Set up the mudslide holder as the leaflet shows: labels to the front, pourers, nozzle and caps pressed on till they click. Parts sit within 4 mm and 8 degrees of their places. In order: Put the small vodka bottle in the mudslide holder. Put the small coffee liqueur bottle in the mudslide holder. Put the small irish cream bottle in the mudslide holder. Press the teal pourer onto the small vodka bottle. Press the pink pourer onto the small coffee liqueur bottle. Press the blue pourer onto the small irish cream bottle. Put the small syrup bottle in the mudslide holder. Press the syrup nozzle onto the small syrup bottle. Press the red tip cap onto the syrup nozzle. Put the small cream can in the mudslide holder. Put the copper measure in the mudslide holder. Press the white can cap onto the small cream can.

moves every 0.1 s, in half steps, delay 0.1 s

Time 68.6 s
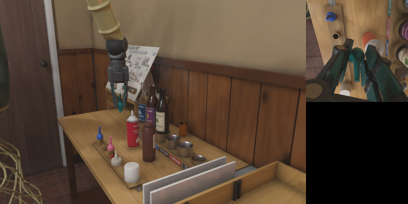C515 R465559500500600500599500515025e425406441

R546422563500502500500
R541424567500504500500
R537428573
R539440581500502500500
R542454584502504499500
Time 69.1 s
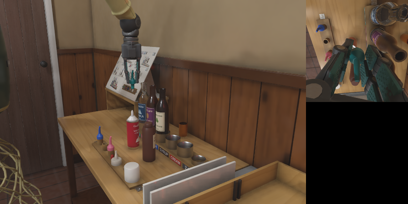C515 R477539518500600500599500513025e422403443

R541474585e522516554
R536490580e527522554
R528502562e522520549
R517508543e516516535
R506506524
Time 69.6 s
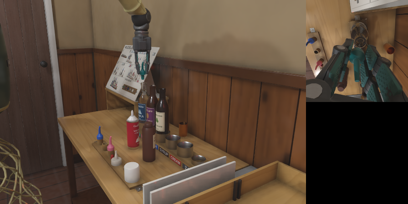C515 R486534538500600500599500512025e428407458

hold
hold
hold
R500520500
R502538499
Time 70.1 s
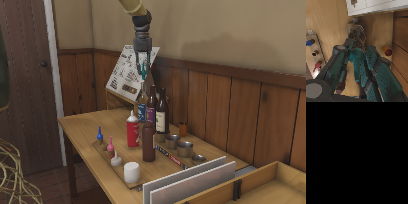C515 R487535540500600501599500512025e429408460

R500542500
R500536500
R497526499
R497520499
R500518500
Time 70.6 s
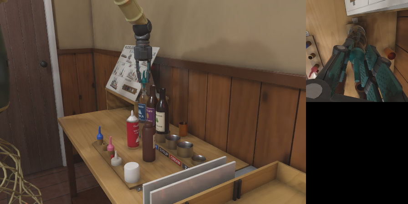C515 R487544540500600501599500512025e432412463

R500524500
R500524500
R499524498
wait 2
R499512498
R499502498500500500517
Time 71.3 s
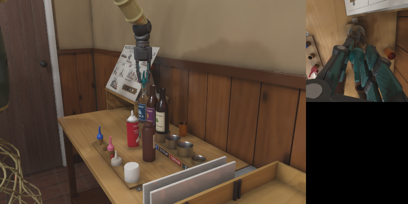C515 R487545540500600500599500512025e432412464

R499500498
hold
hold
R501496497
R504492480
